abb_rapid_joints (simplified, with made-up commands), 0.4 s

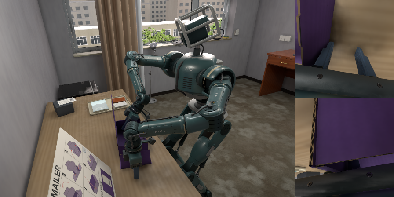R joints 105 4 -125 99 63 -68 118, 506 -18 828, 59 -15 -80, 21 98 -2, 12. L joints 86 44 -97 73 89 -80 18, 554 307 812, 1 1 -100, 20 98 1, 46. Torso joints 316. Base. Camera 719 863 1437, -35 -83 -43, -91 41 -4
T_ROB_R: MoveAbsJ [105.5,3.8,-125.3,99.3,62.8,-68.2,118.0], v10, fine, tool0;
T_ROB_R: g_MoveTo 11.7;
T_ROB_L: MoveAbsJ [85.9,44.1,-96.9,72.8,89.4,-79.6,17.6], v10, fine, tool0;
T_ROB_L: g_MoveTo 46.5;
Set_torso [316.1];
Set_base [0.0,0.0,0.0];

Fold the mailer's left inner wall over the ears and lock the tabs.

T_ROB_R: MoveAbsJ [104.0,2.6,-127.2,98.5,60.0,-68.5,120.2], v20, fine, tool0;
T_ROB_L: MoveAbsJ [85.9,44.8,-93.6,70.9,94.8,-81.1,14.1], v50, fine, tool0;
T_ROB_L: g_MoveTo 47.6;
Set_torso [314.9];
Set_base [0.0,-0.1,0.0];
